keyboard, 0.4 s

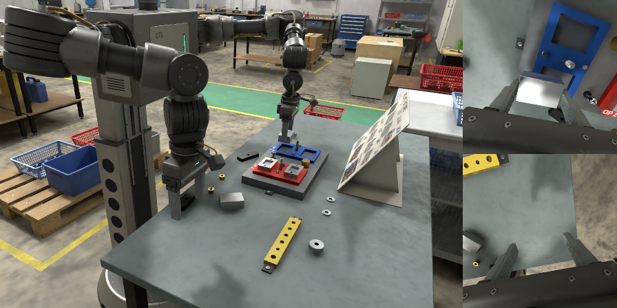R -83 421 612, 0 100 0, -46 0 -89, 80. L 229 482 1190, 0 100 0, -39 0 -92, 69. Base. Camera 1422, 1 44 90, 100 -3 0

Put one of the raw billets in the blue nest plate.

L> a4 f11 s23 e3 x10
